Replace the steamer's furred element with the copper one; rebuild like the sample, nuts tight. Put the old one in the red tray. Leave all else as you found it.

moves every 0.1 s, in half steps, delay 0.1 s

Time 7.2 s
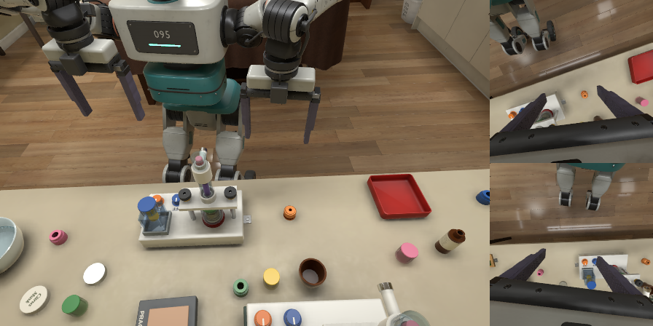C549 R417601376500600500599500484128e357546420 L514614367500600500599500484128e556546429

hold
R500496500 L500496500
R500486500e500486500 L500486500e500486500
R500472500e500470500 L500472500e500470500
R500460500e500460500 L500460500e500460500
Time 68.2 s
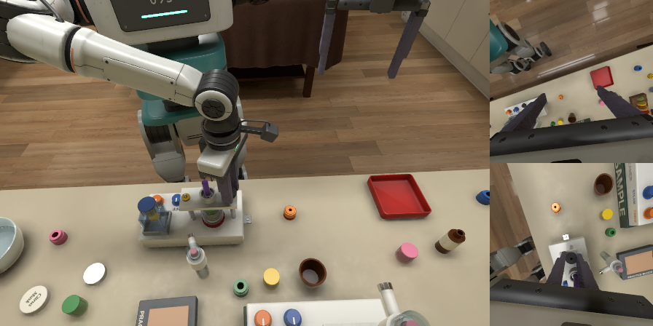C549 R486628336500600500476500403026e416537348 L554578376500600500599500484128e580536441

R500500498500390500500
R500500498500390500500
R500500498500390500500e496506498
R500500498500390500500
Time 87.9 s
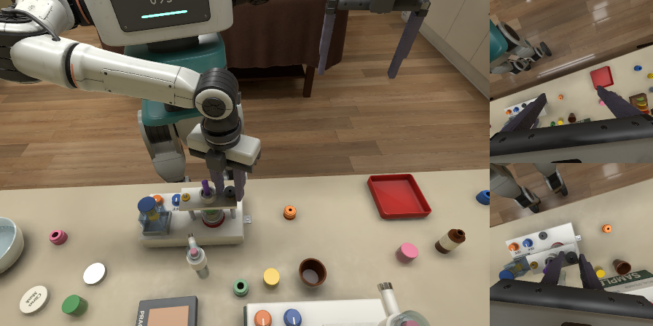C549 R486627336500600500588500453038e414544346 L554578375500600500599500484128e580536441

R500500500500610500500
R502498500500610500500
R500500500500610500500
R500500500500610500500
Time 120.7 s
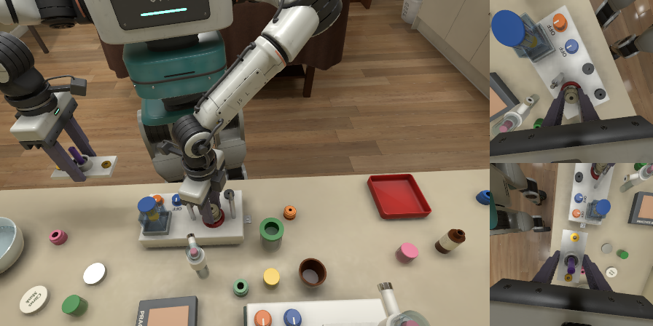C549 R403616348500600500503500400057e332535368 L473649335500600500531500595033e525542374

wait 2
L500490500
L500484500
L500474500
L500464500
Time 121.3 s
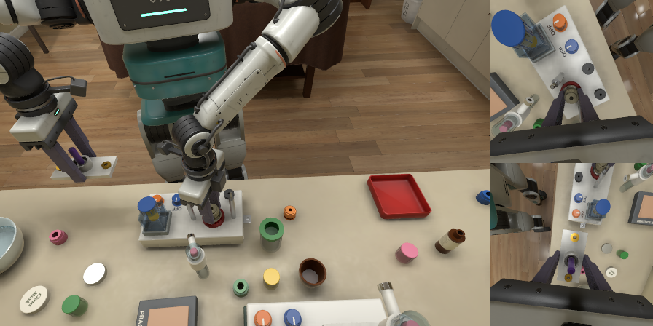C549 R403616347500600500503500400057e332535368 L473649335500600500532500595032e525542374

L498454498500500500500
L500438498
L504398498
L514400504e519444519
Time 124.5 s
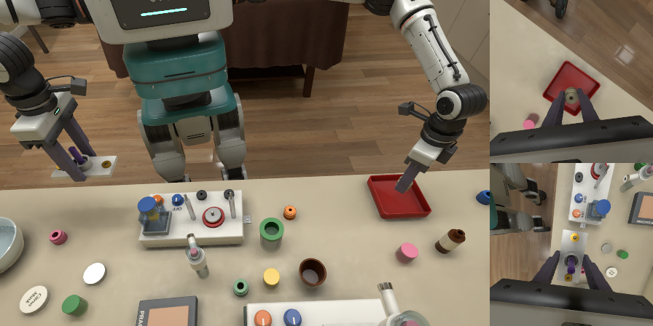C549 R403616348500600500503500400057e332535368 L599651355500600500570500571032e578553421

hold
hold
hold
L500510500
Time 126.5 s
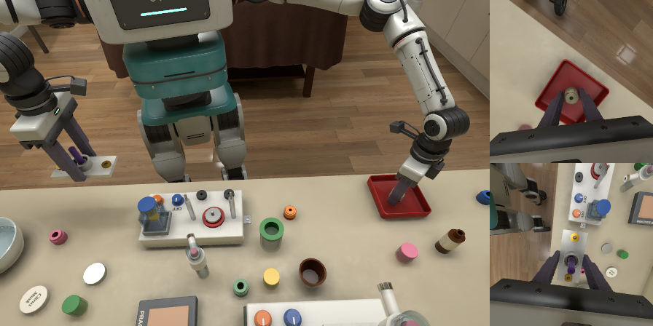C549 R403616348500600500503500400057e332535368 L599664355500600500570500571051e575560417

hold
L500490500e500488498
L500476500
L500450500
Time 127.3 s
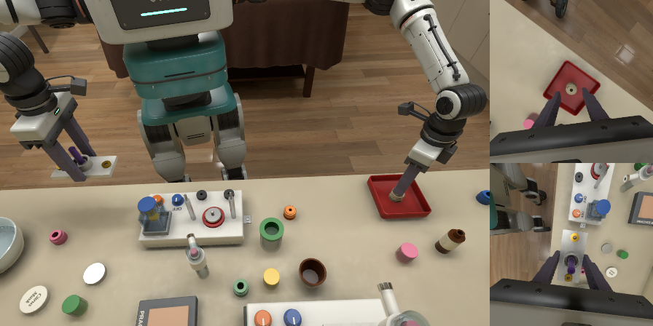C549 R403616348500600500503500400057e332535368 L599647355500600500570500571054e578552422

L442406492502502502500
L416428488502504502500
L394452483
L383472481500504500500e493478482
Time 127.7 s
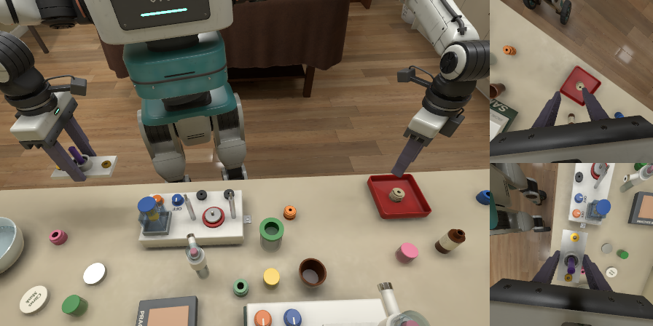C549 R403616348500600500503500400057e332535368 L587626353500600500571500570054e579543426

L378486482e487476470
L376496482502504502500
L377502480500504502500
L377512480500504502500
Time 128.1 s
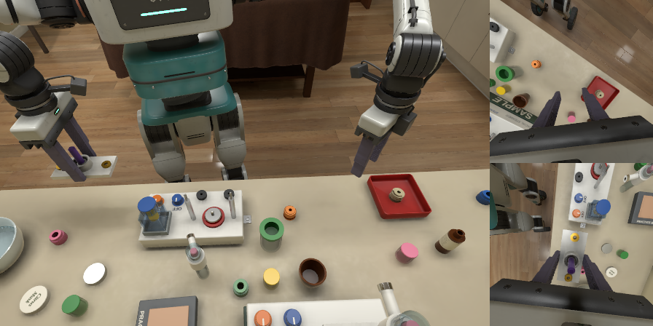C549 R403616348500600500503500400057e332535368 L560622349501600500573499568054e576539421

L381524481500504502500e470496439
L390544483500504502500e466502437
L408566487
L432584490500502502500
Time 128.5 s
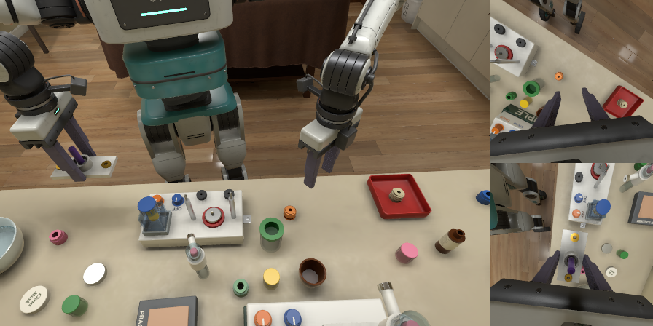C549 R403616348500600500503500400057e332535368 L534627345501600500575499566054e570538407

L460596493
L480590497500502502500e483540471
L494570500
L500546500
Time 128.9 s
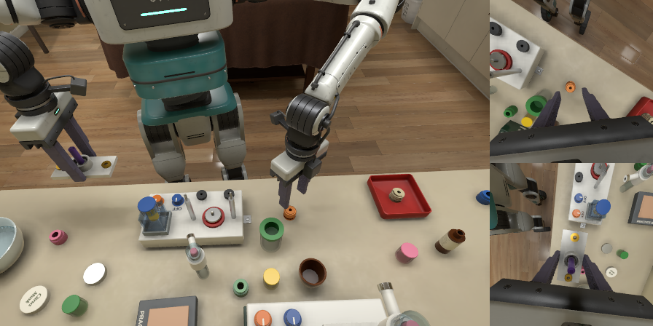C549 R403616348500600500503500400057e332535368 L524647343500600501576499565054e564547398

L500528500498500500500
L500514498
hold
hold
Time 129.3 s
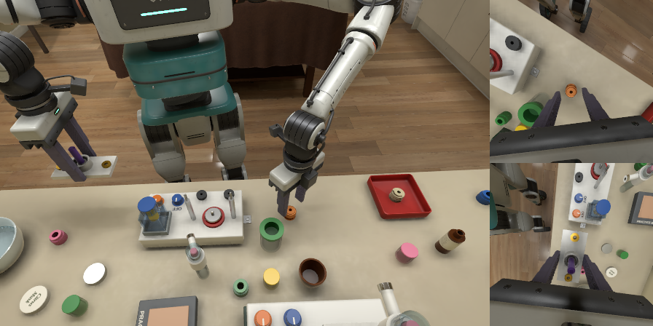C549 R403616348500600500503500400057e332535368 L524654343500600500576500565054e563550396

hold
L500514500
L500528498
L500538500
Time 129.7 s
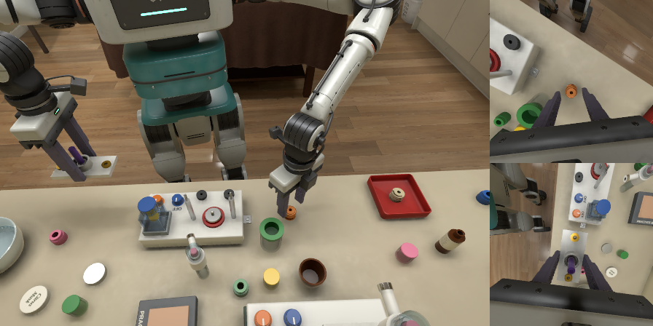C549 R403616348500600500503500400057e332535368 L524656343500600500576500565054e563551396

L500540500
L500532500
L498520500
hold
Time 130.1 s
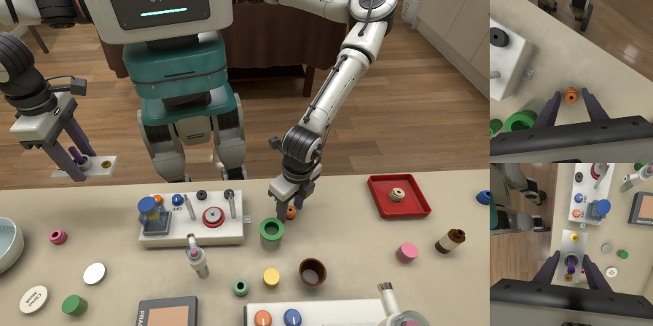C549 R403616348500600500503500400057e332535368 L524664343500600500576500565054e561556395

L500502500
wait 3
L500500500500500500460
L502500500500500500460
L502500500500500500460
hold
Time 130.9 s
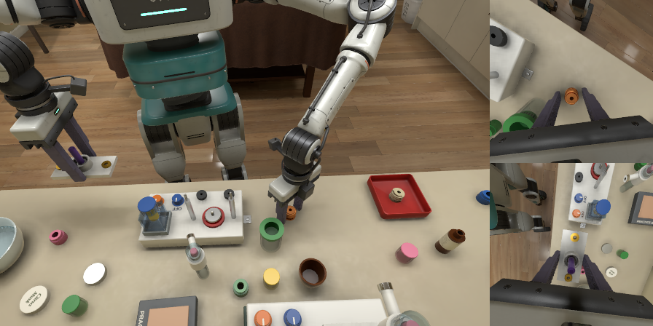C549 R403616348500600500503500400057e332535368 L524664343500600500576500565054e561556394

hold
L500500500500500500461
hold
hold
L500494500
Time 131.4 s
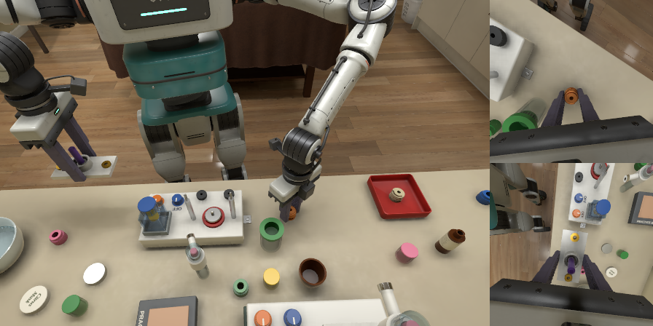C549 R403616348500600500503500400057e332535368 L524664343500600500576500565032e561556395

L500480500e500482498
L500454498
L500422500500498500500
L500396500500492500500
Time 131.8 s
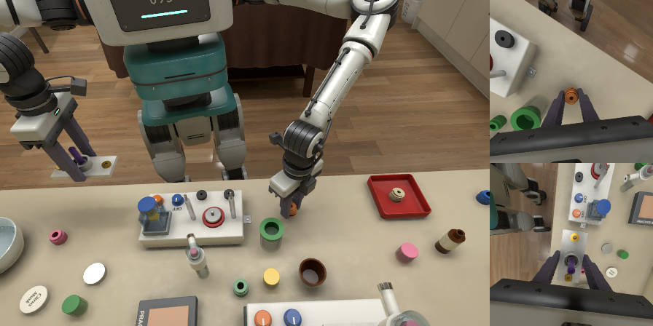C549 R403616348500600500503500400057e332536368 L524657343500600500576500565032e562553395

L500384500502486500500e513442520
L490380498502482500500e506438514
L476382497500476500500e496442508
L456398495502472500500e482450493
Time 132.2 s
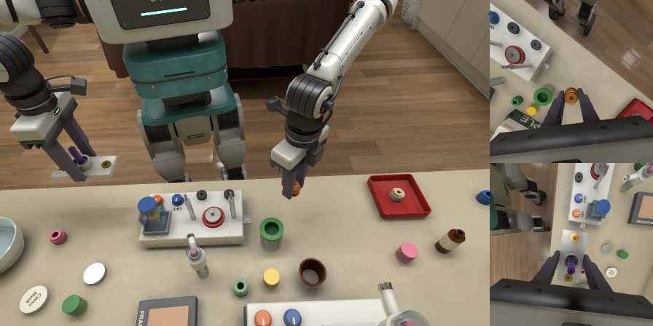C549 R403616348500600500503500400057e332535368 L522632343500600500568500574032e565541400

L432416490502472500500
L412444485500470500500
L394470483500468500500
L384490483500468500500e424482442
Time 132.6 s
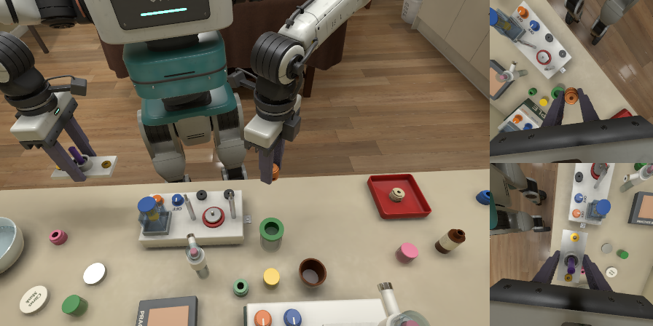C549 R403616348500600500503500400057e332535368 L506616340500600500549500587032e558531395

L382508483500468500500
L392528483498472502500
L408554487498476502500
L432578490498480502500
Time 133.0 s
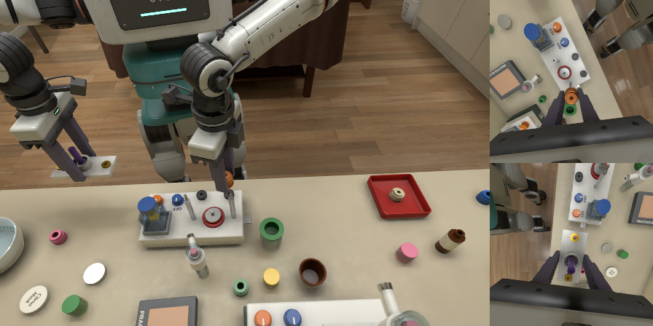C549 R403616348500600500503500400057e332535368 L482619337500600500529499596032e540530382

L456596493500484502500e455548469
L478592495500490502500
L492572498498496500500
L500548500498498500500
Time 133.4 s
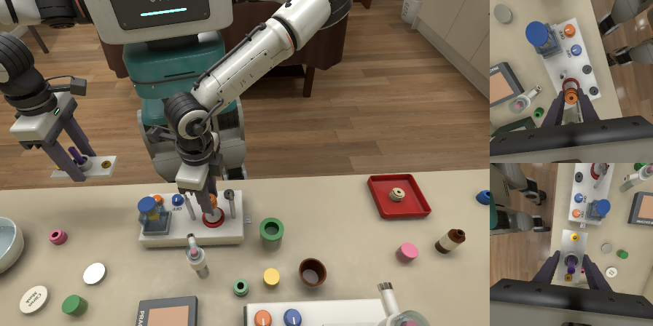C549 R403616348500600500503500400057e332535368 L473639335500600501518499598032e530540375

L502528502
L500514500
hold
hold
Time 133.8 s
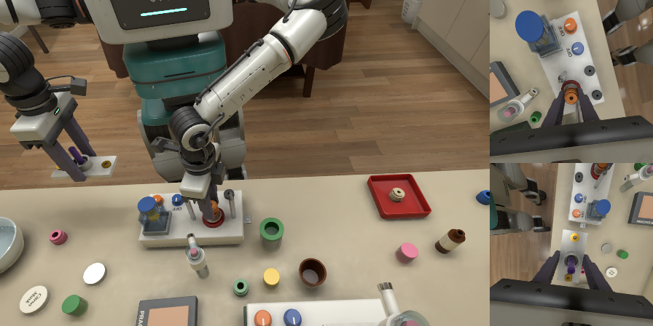C549 R403616348500600500503500400057e332535368 L473644335500600500518500598032e529545375

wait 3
L500506500
L500512500500498500500
L500516500500494500500
L500516500498488500500
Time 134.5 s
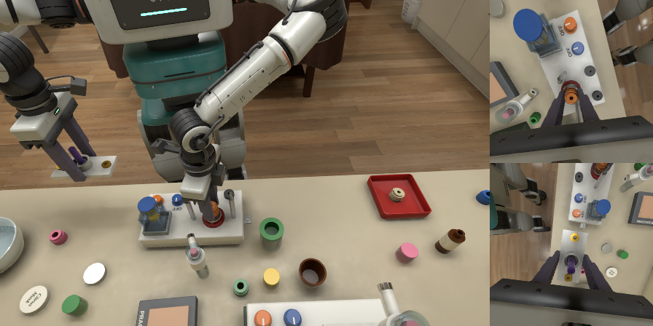C549 R403616348500600500503500400057e332535368 L473646335500600500517500598032e529546374

L500516500498484500500
L502520500500486500500
L502524500502488500500
L502526500500488500500
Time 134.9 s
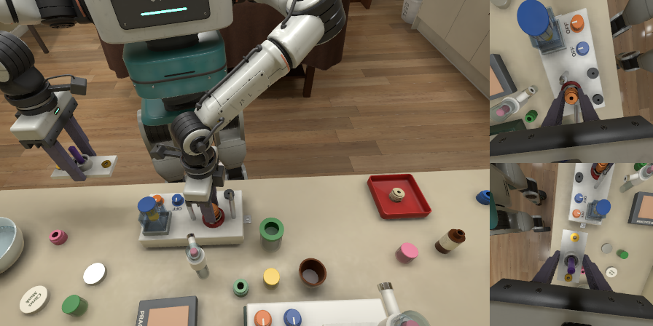C549 R403616348500600500503500400057e332535368 L473648335500600499508501600032e528547374

L500526500e494508498
L502528500e490510496
hold
hold
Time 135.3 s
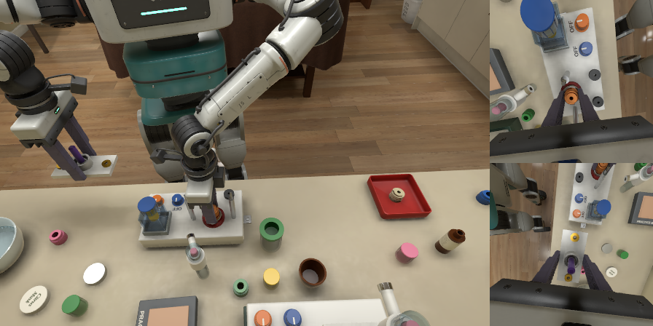C549 R403616348500600499503499400057e332535368 L473649335500600500502500600032e527547374

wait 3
L500518500
L500510500
L500502500
L500498500
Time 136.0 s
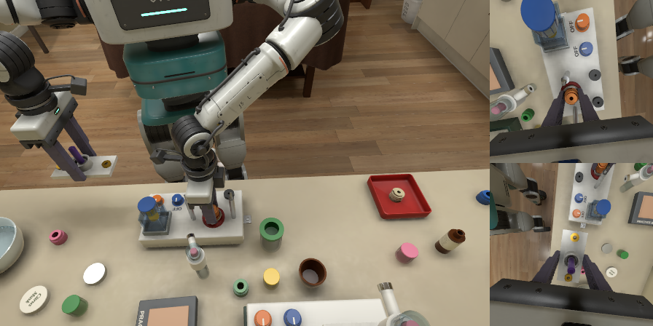C549 R403616348500600500503500400057e332535368 L473649335500600500502500600032e527547374

L500496500
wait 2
L500498500500500500540
L500498500500500500540
L500498500500500500540
L500498500500500500540
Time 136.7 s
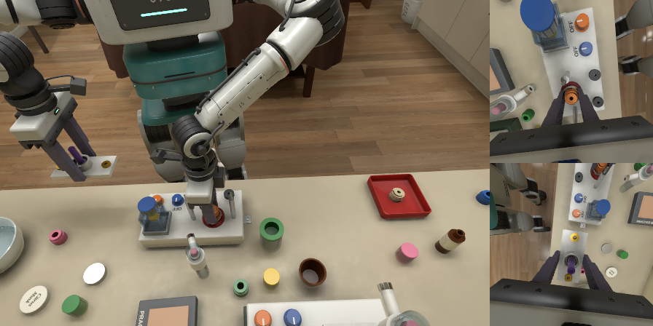C549 R403616348500600500503500400057e332535368 L473649335500600500502500600032e528547374

L500498500500500500535
hold
hold
hold
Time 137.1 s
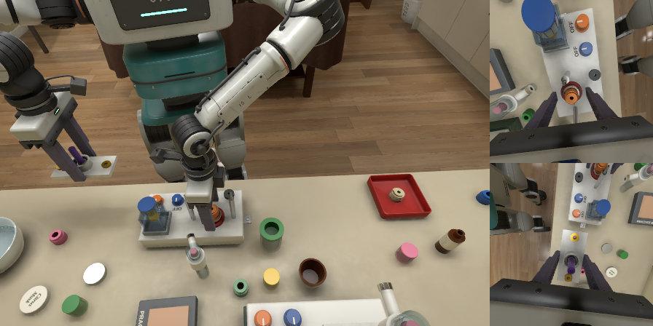C549 R403616348500600500503500400057e332535368 L473649335500600500502500600072e528547374

L500494500
L500480500
L502456500500500502500
L506430500502500504500
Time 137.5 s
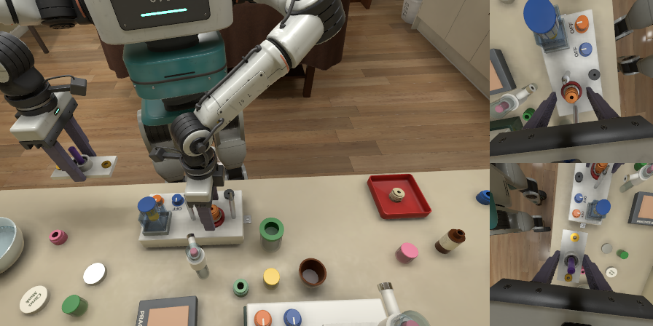C549 R403616348500600500503500400057e332535368 L473647335500600500502500600075e528546374

L512418496502500508500e533456519
L524418491500498514500e551462527
L538432487501498522500e569482536
L555454482501498528500
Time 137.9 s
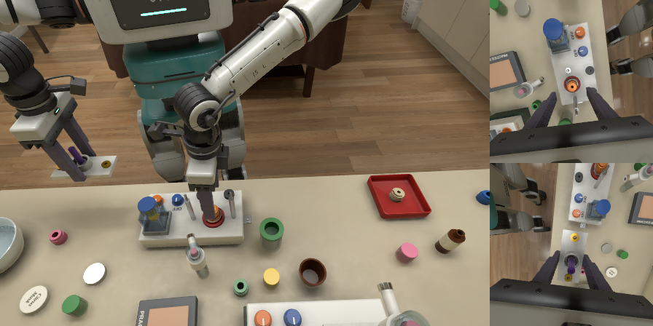C549 R403616348500600500503500400057e332535368 L476630334493600499502501600075e536537378

L565478478501498532500
L569500476501498532500
L569516474501496532500
L569528476499496532500
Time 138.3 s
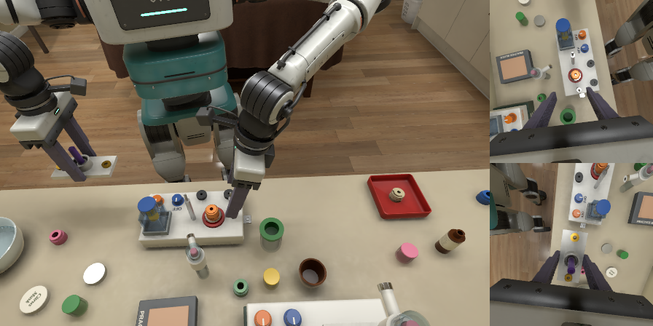C549 R403616348500600500503500400057e332535368 L489624330471596500500500600075e553542388

L567538478499498530500
L561546480499498526500
L549546483499498518500
L532540489500498510500
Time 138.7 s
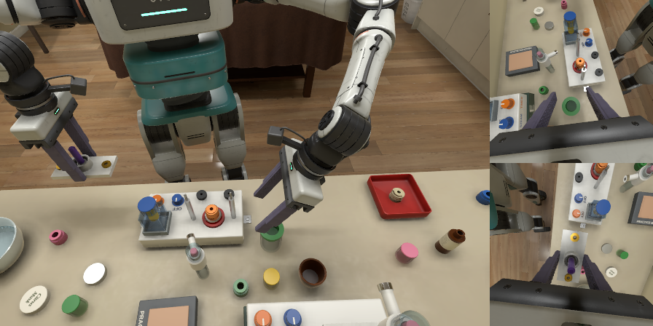C549 R403616348500600500503500400057e332535368 L504632325450586499498500600075e561556395

L516530492
L506522496e494506496
L502514498e496500498
L500506500
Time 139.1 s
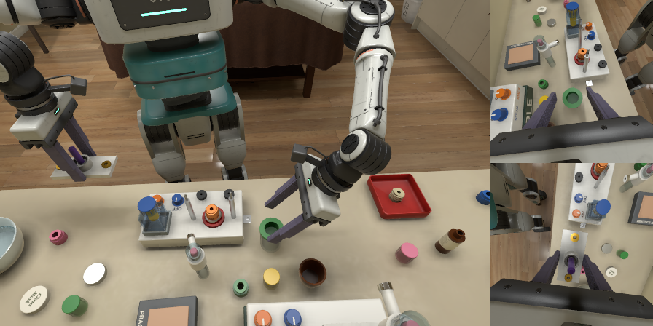C549 R403616348500600500503500400057e332535368 L508639323446584499497500600075e560561394

L500502500500500500500
hold
hold
L500514500
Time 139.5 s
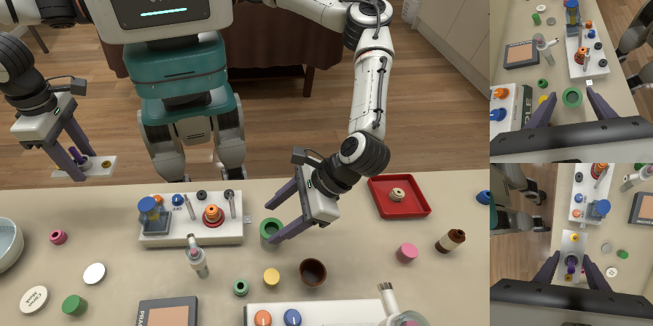C549 R403616348500600500503500400057e332535368 L509640323446584499497500600075e560561394

L498534500
L500560500
L500580502
L500576502
